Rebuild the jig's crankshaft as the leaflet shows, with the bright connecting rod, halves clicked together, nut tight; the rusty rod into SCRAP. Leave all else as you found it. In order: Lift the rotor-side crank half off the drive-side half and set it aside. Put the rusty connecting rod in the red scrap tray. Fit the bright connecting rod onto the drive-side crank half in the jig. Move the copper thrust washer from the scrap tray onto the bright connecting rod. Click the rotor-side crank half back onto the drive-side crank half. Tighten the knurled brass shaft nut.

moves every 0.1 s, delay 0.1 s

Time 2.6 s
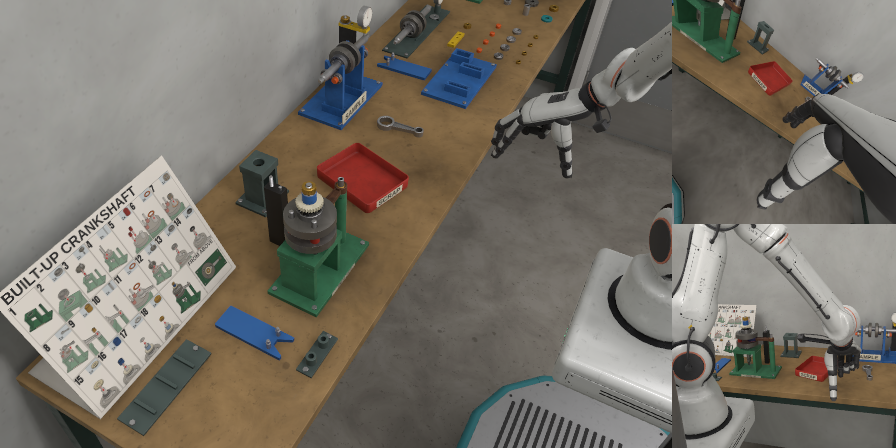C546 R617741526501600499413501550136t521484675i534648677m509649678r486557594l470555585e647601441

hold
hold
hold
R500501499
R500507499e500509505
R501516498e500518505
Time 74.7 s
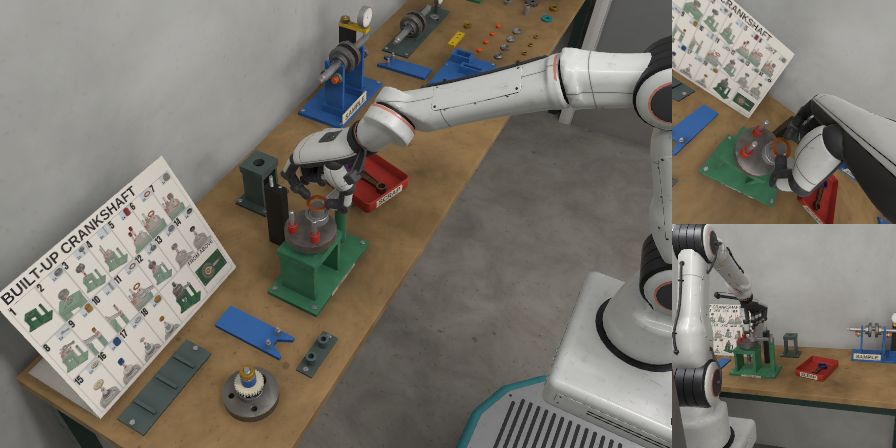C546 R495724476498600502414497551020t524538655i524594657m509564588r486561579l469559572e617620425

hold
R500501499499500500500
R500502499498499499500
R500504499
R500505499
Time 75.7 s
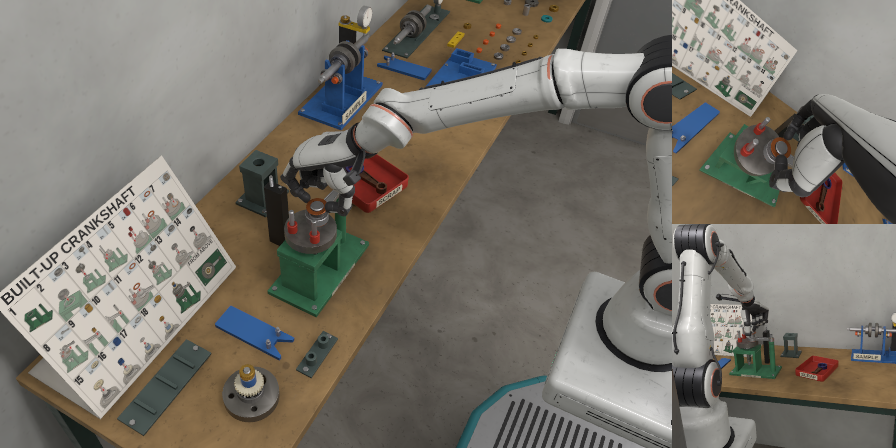C546 R495727476498600500414498550020t523538654i524594656m509564588r486561579l469559572e616621426

Rt501508498i501493497
R500499498t501510497i502491496
R500497498t501511497i502489496
R500494498t501512496i502488495
R500492498t502514495i502487494
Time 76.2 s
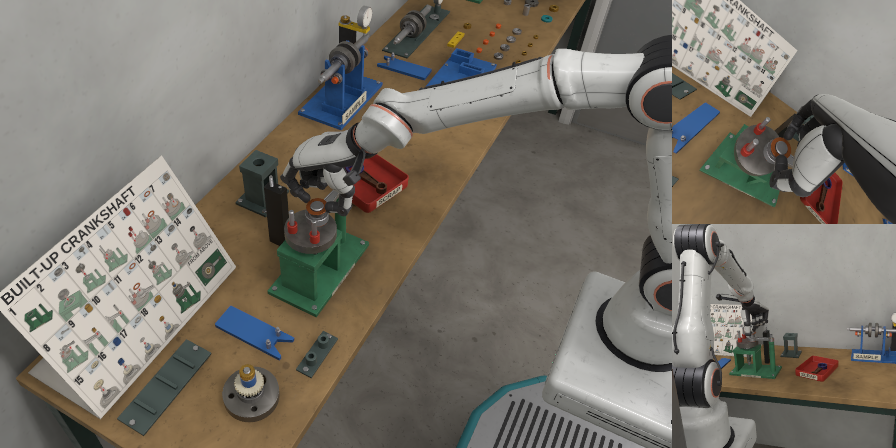C546 R495727476498600500414498550020t523538655i524594656m509564588r486561579l469559572e616621426

R501492498t501512496i502488495
Rt501508497i501492497
Rt501506498i501494498
hold
hold
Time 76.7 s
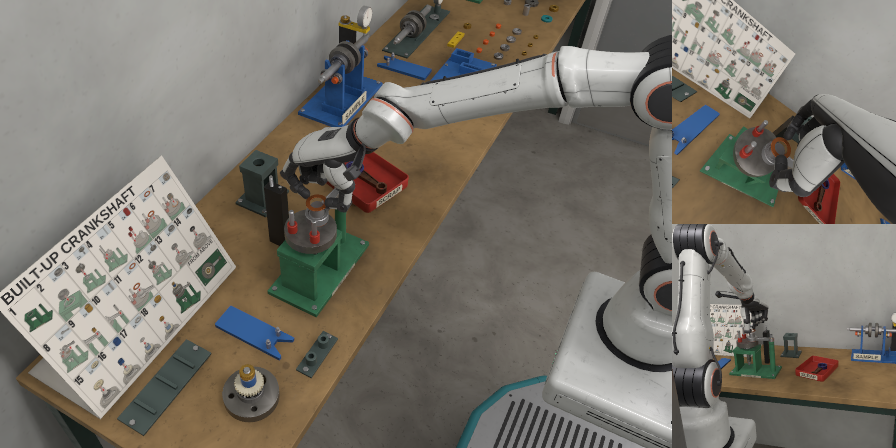C546 R495724476498600500414498550020t524538655i524594657m509564588r486561579l469559572e617620426

R501500499499500500500
R501501499498500501500
R500501499498500501500
R501501499498500502500
R501501499498500502500
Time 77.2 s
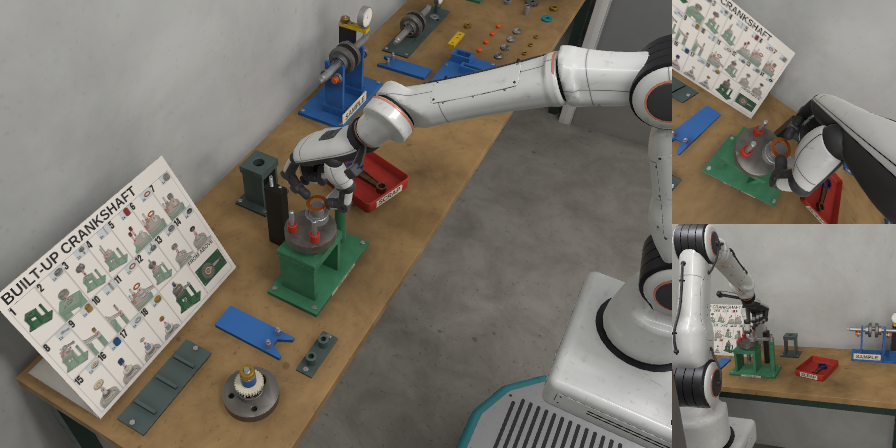C546 R495725476497600498414499550020t524538655i524594657m509564588r486561579l469559572e617621426

R501501500498500502500
R500501500498500501500
R501501499498501501500
R501503499498501501500
R501504499499500501500
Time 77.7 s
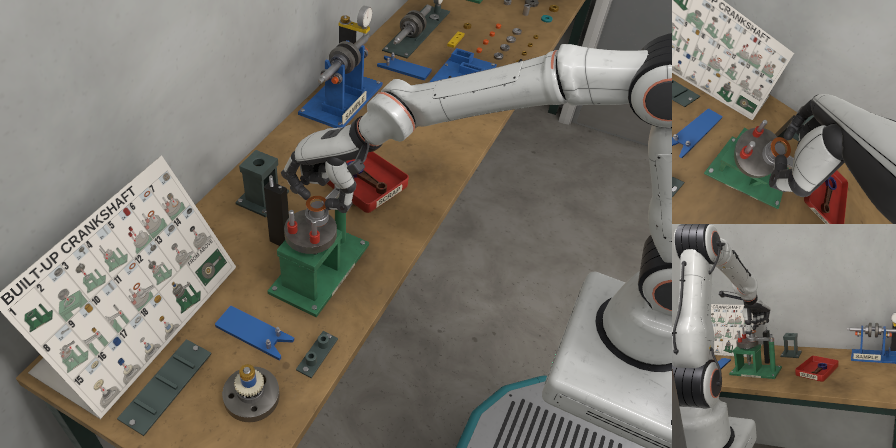C546 R495725477495600494414498551020t524538655i524594657m509564588r486561579l469559572e617621427

R500506499
R500506498
hold
hold
hold
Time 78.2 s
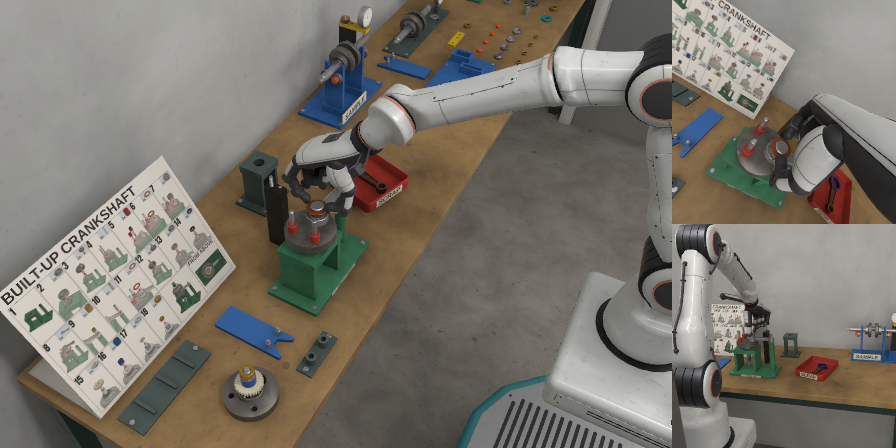C546 R495728477494600493414498551020t524538655i524594657m509564588r486561579l469559572e616621427

R501503498
R501507498
R500509498
R500508499
R500505499
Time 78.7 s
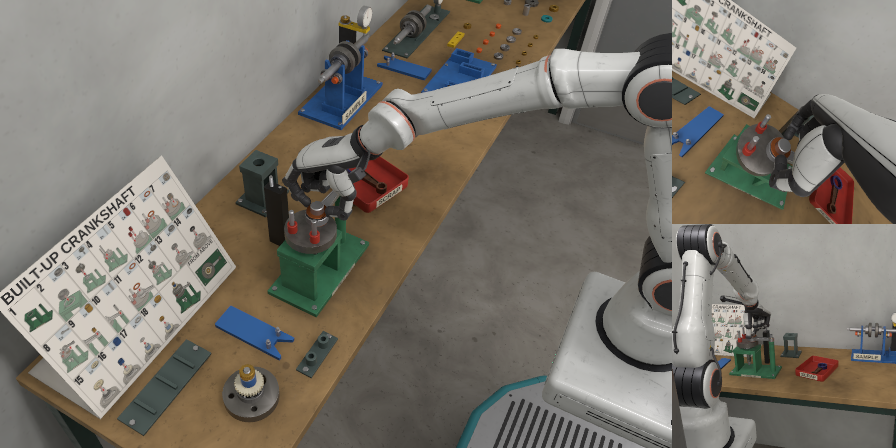C546 R495731476494600493414498551020t524538655i524594657m509564588r486561579l469559572e615621428

hold
Rt500507498
Rt500506498
Rt500505498i501495498
Rt500502499i500498499
Rt500499500i500501500
Rt500498500i500502500
Rt500497500i500503500
R501500498t500496500i500503500
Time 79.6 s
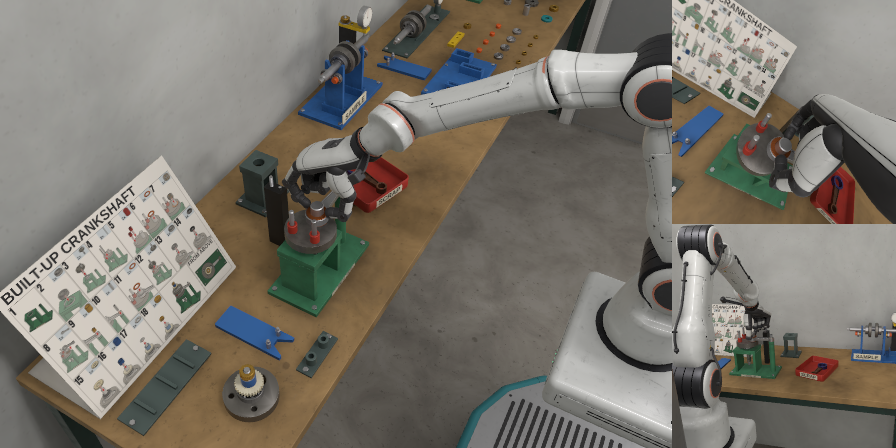C546 R495732477494600493414498551021t524537654i524594656m509564588r486561579l469559572e615622428

Ri499505500
hold
Ri499504500m500500501r500500501l500500501
Ri500501500m500499507r500499502l500499502
R500498498m500497510r500497509l501497508
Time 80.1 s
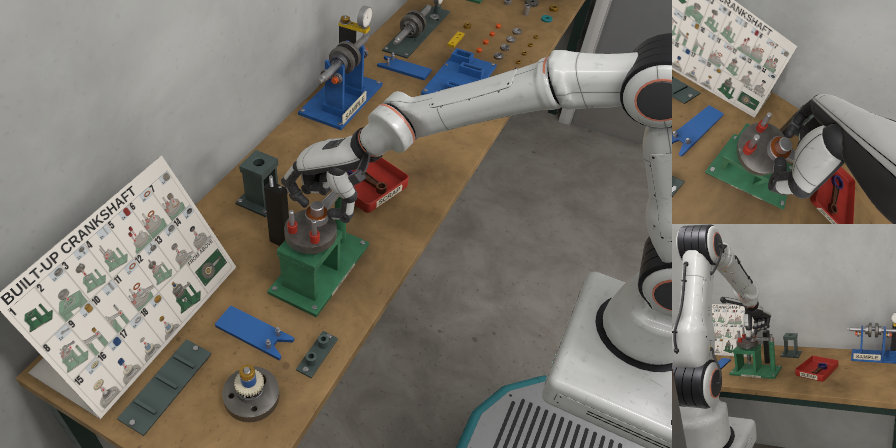C546 R495732477494600493414498551027t524533654i523600656m509564589r486561579l469559572e615622428

R500492498m500497511r500498506l501498505
R500484498m500499509l501498508
R501474498m500500506r500498505l501499506
R501469498m500501504
R500472498r500498504
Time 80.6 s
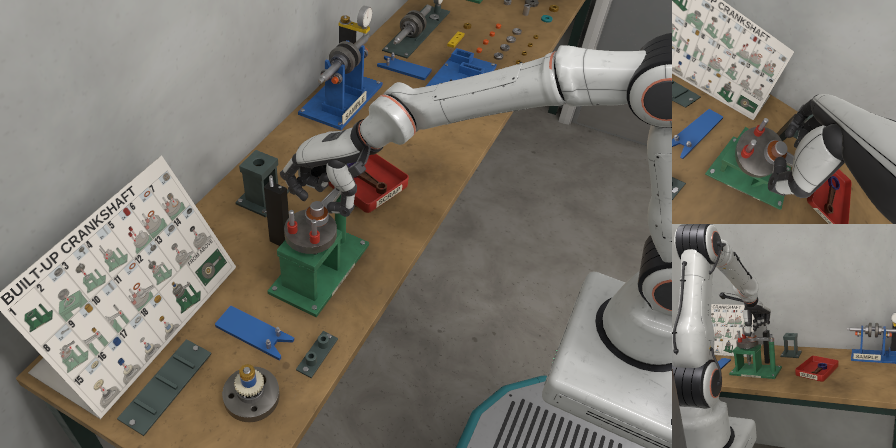C546 R495725476494600493414498551026t524533654i523600656m509562603r486558587l469556582e617620427

R500479499r500500503
R500490499m500500501l500500501
hold
R500500498r500501501
R501500498
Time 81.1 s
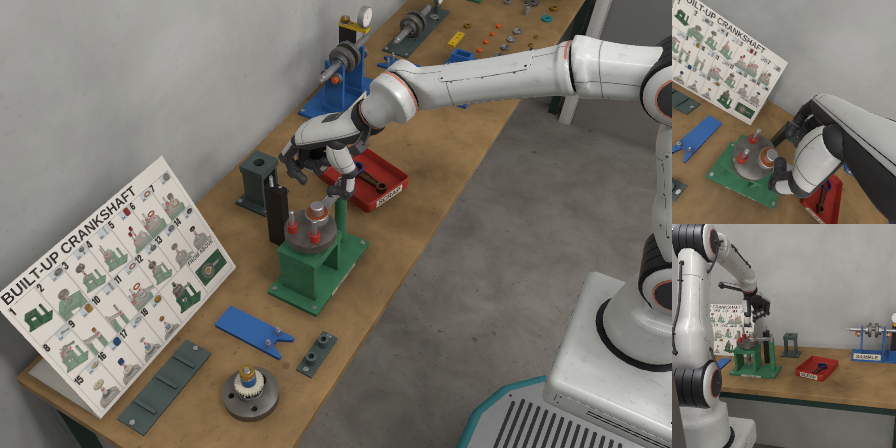C546 R495716477494600493414498551027t524533654i523600656m509562605r486556593l470556585e620619426

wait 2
Rt500499502i500501503m500500501
Rt500492511i500511513m499501516
Rt500475521i501529521m498514544
Rt498460519i507541517m499555566
Rt498461510i509533507m501582554
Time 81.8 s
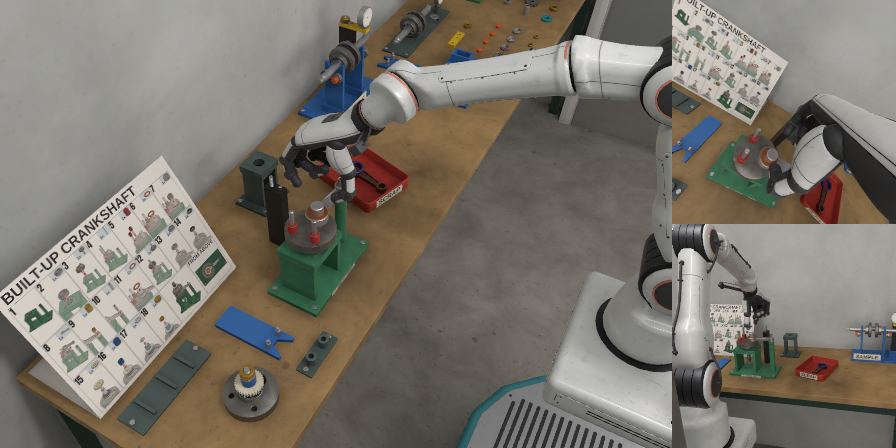C546 R495716477494600493414498551056t524517671i523622675m507567637r486557594l470556585e620619426

Ri508516499m502572526
Rt499490498i505505498m502534502
Rm501512499
hold
hold
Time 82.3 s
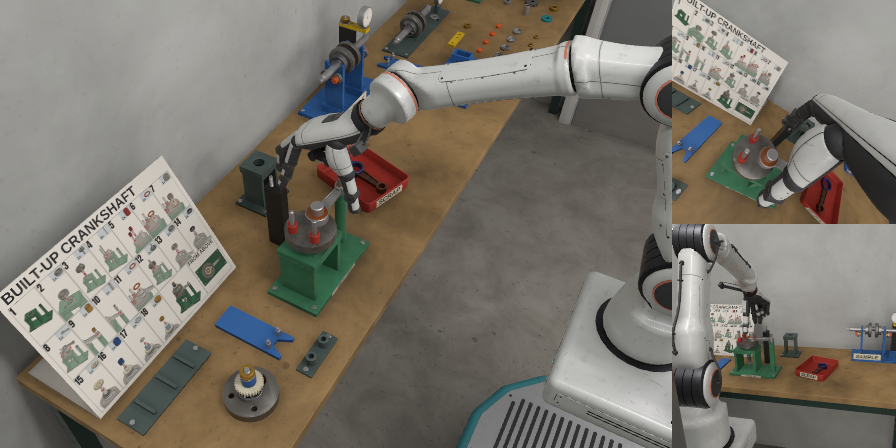C546 R495716477494600493414498551136t521485675i533642679m509647677r486557594l470556585e620619426

hold
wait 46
R500492497t500508502i500500499m500495500
R499484495i500500499
R496481487i500501499m500495500
R493485479t500502500i501504498m500496500
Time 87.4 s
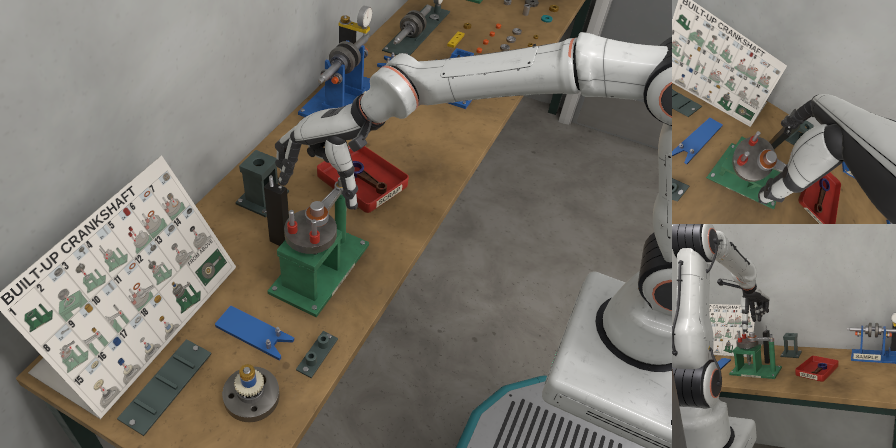C546 R495712475494600493414498551129t521491677i533637680m509645678r486557594l470556585e621619425

R488496468501500499500i501506498
R485507459i501507498
R483515454501500499500t500505501i500508498m500498500r500500499l501500499
R483517453501500499500t500499500i500509497m500499500r499500500l501500500
R483517453501500499500t500499500i500504498
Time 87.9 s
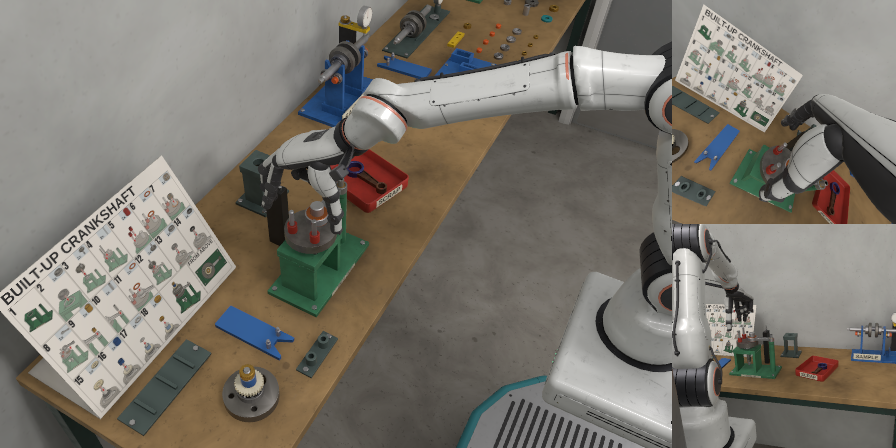C546 R487713456495600495414499551125t521494677i533640680m509641678r486557593l470556585e619619421

R483517453501499499500i500501499r500500501
R483516453501499499500
R482516453i501505498
R483516453501500500500
R483517453501500499500t500502500i501510497m500499500
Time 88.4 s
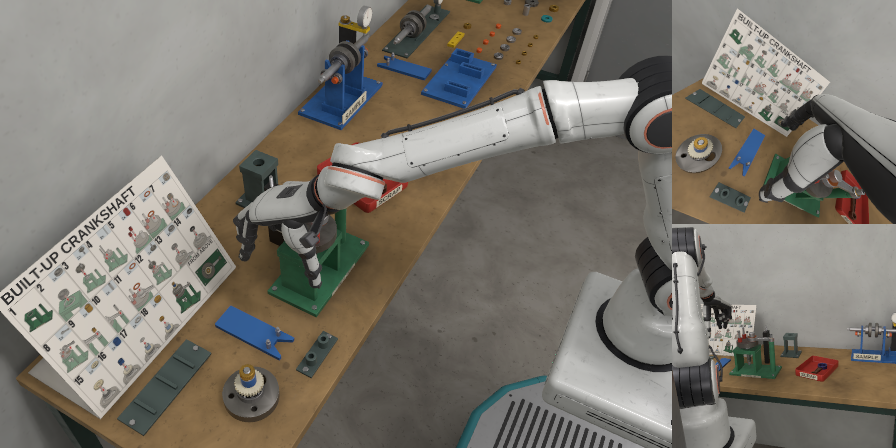C546 R477722432497600497414499551125t521492677i533636681m509641678r486557594l470556585e609623416

R483517453t500508501i500507498m500496500r500501498l500500498
R482517453501500500500t500513502i500503499m500494500r500500496l500500496
R483517454501500500500t500497500i500502498m500502500r499500500l500499500
R484519455501499499500t500493499i501502498m500504500l500500502
R487525464i501502498r500500503
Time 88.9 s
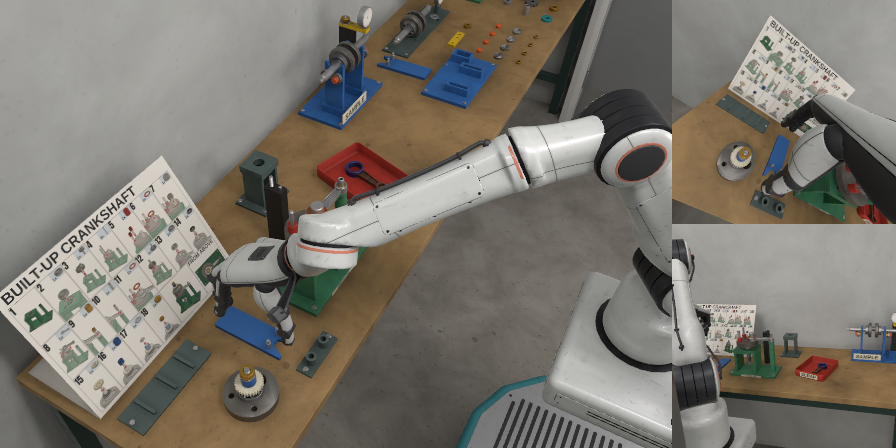C546 R468732407499600499414500551118t521497678i533635681m509639678r486557592l470555583e597629408

R490530473
R495527485500500501500i500505497
R498520493
R500510499
Ri500501500
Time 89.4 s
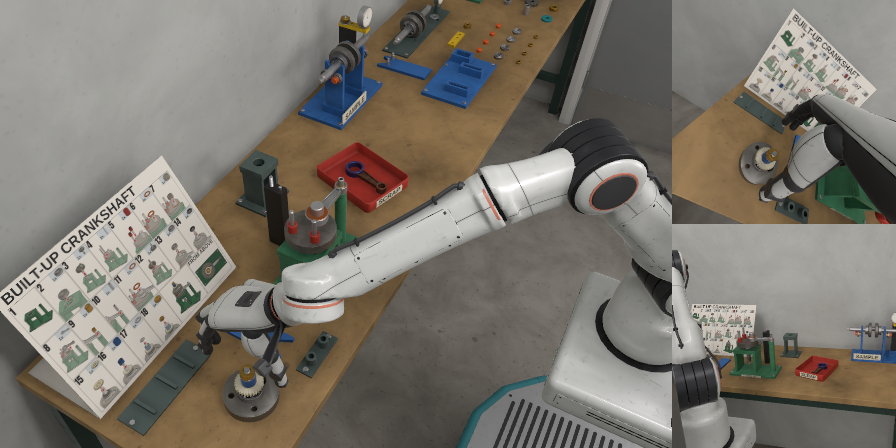C546 R464744398500600500414500550128t521492677i534641678m509641678r486557594l470556585e589637402

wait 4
R501501499
hold
hold
hold
R501509499t500501500m500499500
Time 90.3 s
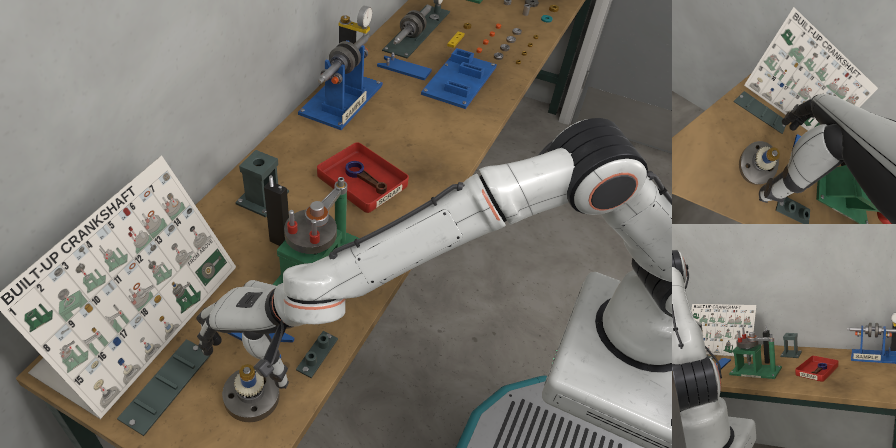C546 R464745398499600500414500550128t521492677i534641678m509641678r486557594l470556585e589637402

R500518499t500506501i500497501m500496500r500500498l501500498
R500528499t500502500i500498500m500498500r499500500l501500500
R500531499t500504501i500497501m500498501l500500499
R501534499t500512502i500494501m500494501r500501497l500500497
R500532499501500500500t500499500i500501500m500499500r501500500l500499500
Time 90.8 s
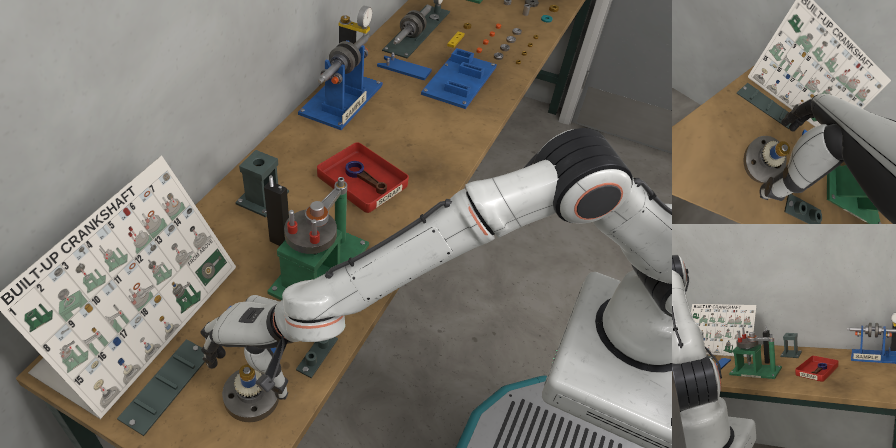C546 R464757398500600500413500550121t521496677i533639679m509638678r485557594l470556584e585640402

R500531499t500505500i500498500m500497499r500500499l501500499
R500528499500500500500t500511500i500495500m500494499r500501497l501501497
R500520499t501519501i499490501m500490500r500500496l501501496
R501511499t500494499i500503499m500503500r500500502l500500502
R500505499t500489498i500506499r500500503l500500502
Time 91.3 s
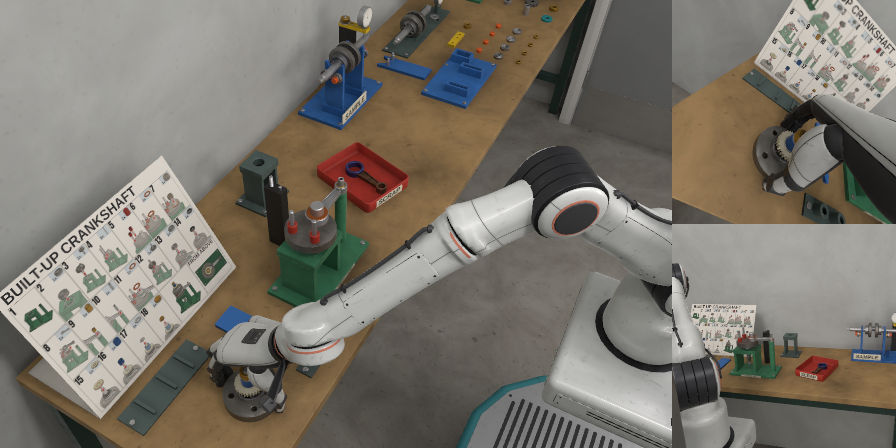C546 R464771398501600500413501550102t521506678i533630679m509629678r486557589l470556580e579647400

Rt500486498m500509500r500500503l500500503
R500500499t500493499m500503500r500500502l500500502
Rt500499500m500502500
Rt500504500i500498500m500497500
Rt500506500i500496500m500495500
Rt500505500m500495500
